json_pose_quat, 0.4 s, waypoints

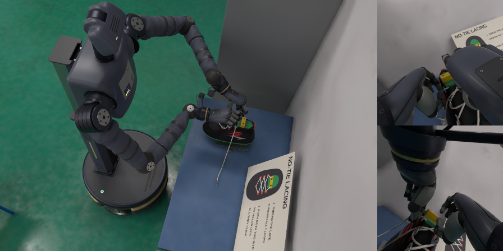R 600 59 179, 81 -3 -58, 58 7 81, 4, tips 17 33 106, 18 61 108, 6 43 74, -10 40 66, -22 40 59. L 602 106 147, 29 -40 -87, -94 7 -34, 0, tips 18 -37 106, 19 -52 108, 7 -45 62, -10 -43 56, -22 -42 51. Base. Camera 519 -817 1637, -8 48 -87, 97 23 4
{"right": {"position": [0.600, 0.059, 0.179], "rotation": [0.343, 0.610, 0.647, 0.303], "gripper": 0.004, "thumb": [0.017, 0.033, 0.106], "index": [0.018, 0.061, 0.108], "middle": [0.006, 0.043, 0.074], "ring": [-0.010, 0.040, 0.066], "little": [-0.022, 0.040, 0.059]}, "left": {"position": [0.602, 0.106, 0.147], "rotation": [0.022, 0.635, -0.730, 0.252], "gripper": 0.000, "thumb": [0.018, -0.037, 0.106], "index": [0.019, -0.052, 0.108], "middle": [0.007, -0.045, 0.062], "ring": [-0.010, -0.043, 0.056], "little": [-0.022, -0.042, 0.051]}, "base": [0.000, 0.000, 0.000]}

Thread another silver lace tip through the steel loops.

{"right": {"position": [0.596, 0.068, 0.168], "rotation": [0.342, 0.609, 0.647, 0.305], "gripper": 0.005, "middle": [0.006, 0.044, 0.073], "ring": [-0.010, 0.040, 0.064], "little": [-0.021, 0.040, 0.058]}, "left": {"position": [0.602, 0.105, 0.148], "thumb": [0.018, -0.042, 0.104], "index": [0.020, -0.047, 0.105], "middle": [0.007, -0.044, 0.063], "ring": [-0.011, -0.042, 0.056], "little": [-0.021, -0.041, 0.052]}}
